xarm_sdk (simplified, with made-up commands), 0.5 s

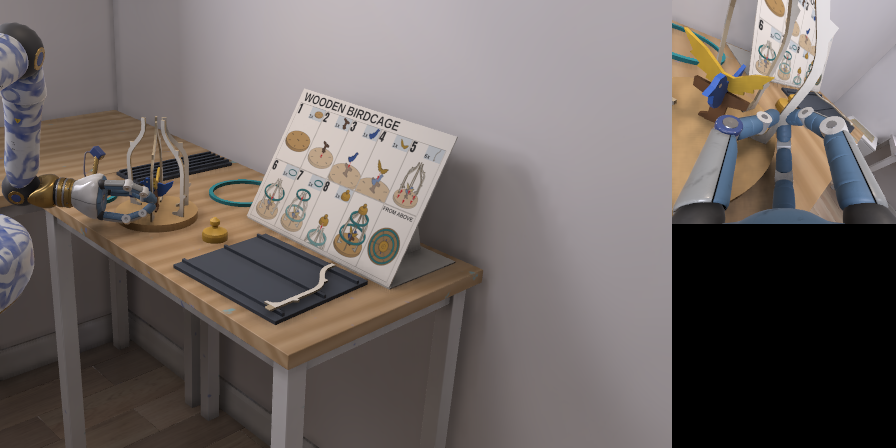R 532 210 861, 80 -60 -8, -60 -80 3, 6, tips 0 -14 145, 10 5 145, -7 4 146. Base. Camera -170 -1206 1478, 60 70 -38, 78 -63 6
arm.set_servo_cartesian([532.5, 210.3, 860.8, 157.6, -85.0, -14.3])
arm.set_gripper_position(35)
arm.move_thumb(0.0, -13.9, 145.4)
arm.move_index(9.9, 4.8, 145.1)
arm.move_middle(-6.9, 3.9, 146.5)
base.move(0.0, 0.0, 0.0)

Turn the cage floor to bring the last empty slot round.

arm.set_servo_cartesian([535.2, 208.2, 868.0, 154.7, -84.3, -3.2])
arm.set_gripper_position(166)
arm.move_thumb(0.0, 19.1, 120.4)
arm.move_index(-10.7, -17.4, 125.3)
arm.move_middle(12.9, -22.1, 125.1)
base.move(-0.1, 0.0, 0.0)
